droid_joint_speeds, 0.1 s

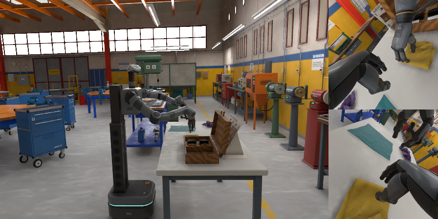R joints 44 30 -38 81 75 -70 -42, 617 -48 868, 0 2 -100, 18 98 2, 36, tips 17 20 124, 26 73 125, 6 73 125, -13 40 67. L joints 58 62 -68 114 50 -51 45, 604 89 961, 5 -2 -100, -86 50 -5, 30, tips 17 -24 123, 26 -70 124, 6 -70 125, -13 -40 66. Torso joints 671. Base. Camera 505 -2377 1429, -6 99 -15, 100 6 -3

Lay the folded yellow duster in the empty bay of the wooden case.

[-0.02, -0.07, -0.04, -0.12, -0.03, 0.08, -0.08, 0.62, 0.000, 0.000, 0.000, 0.000, 0.000, 0.000, 0.000, 0.000, 0.000, 0.000, 0.000, 0.000, 0.00, 0.00, 0.00, 0.00, 0.00, 0.00, 0.00, 0.69, 0.000, 0.000, 0.000, 0.000, 0.000, 0.000, 0.000, 0.000, 0.000, 0.000, 0.000, 0.000, 0.000, 0.000, 0.000, 0.00]
